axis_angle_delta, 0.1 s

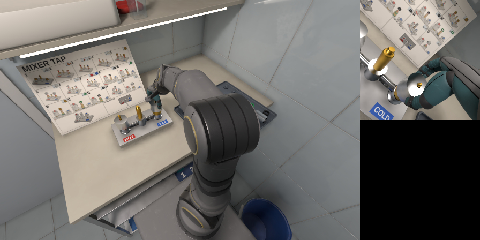R 475 -81 111, 0 2 -100, 100 -2 0, 45, tips 11 10 104, 20 68 105, 6 68 105. Base. Head -34 50. Camera 3 115 592, 53 -36 -76, -56 -83 0

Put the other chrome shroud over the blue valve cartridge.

position: 0.0 0.0 -0.6; gripper: 3.0; thumb: 0.2 1.4 -0.2; index: -0.1 -0.7 -0.1; middle: 0.0 -0.6 -0.1
base: 0.0 0.0 0.0
head: -0.1 0.0
